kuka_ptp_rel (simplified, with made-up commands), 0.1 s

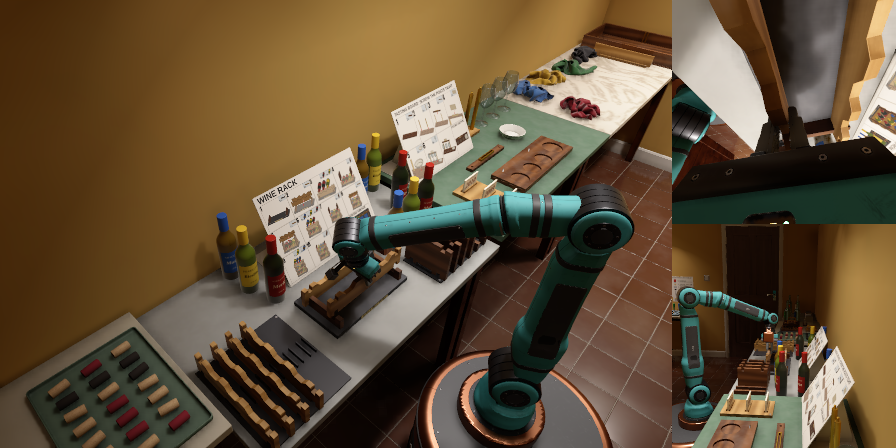R joints -34 -7 119 -18 78 126, 481 208 92, 3 -34 -94, 100 7 0, 14. Base. Camera -162 917 1085, 57 -52 -64, -67 -74 1

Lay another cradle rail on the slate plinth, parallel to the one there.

PTP_REL {A1 0.07, A2 0.08, A3 0.34, A4 -0.04, A5 -0.41, A6 0.06}
GRIP(0.0)
